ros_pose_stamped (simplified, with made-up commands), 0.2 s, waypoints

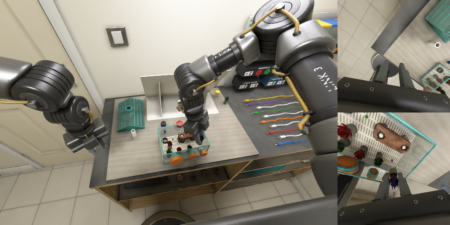R 419 -190 939, -25 -24 -94, 70 -72 0, 22. L 403 200 994, 0 0 -100, 48 -88 0, 26. Base. Head -9 49. Camera 128 -11 1464, 65 -10 -75, -15 -99 0
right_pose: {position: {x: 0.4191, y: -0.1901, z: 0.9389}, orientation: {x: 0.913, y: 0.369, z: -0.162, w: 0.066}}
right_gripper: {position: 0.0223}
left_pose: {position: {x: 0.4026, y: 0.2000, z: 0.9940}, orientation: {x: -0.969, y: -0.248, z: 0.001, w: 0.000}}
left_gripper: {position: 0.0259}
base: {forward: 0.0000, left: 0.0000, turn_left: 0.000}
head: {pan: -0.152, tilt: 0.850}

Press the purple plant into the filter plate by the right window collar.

right_pose: {position: {x: 0.4182, y: -0.1907, z: 0.9017}, orientation: {x: 0.913, y: 0.370, z: -0.159, w: 0.066}}
right_gripper: {position: 0.0013}
left_pose: {position: {x: 0.4021, y: 0.1995, z: 0.9944}, orientation: {x: -0.969, y: -0.248, z: 0.000, w: 0.000}}
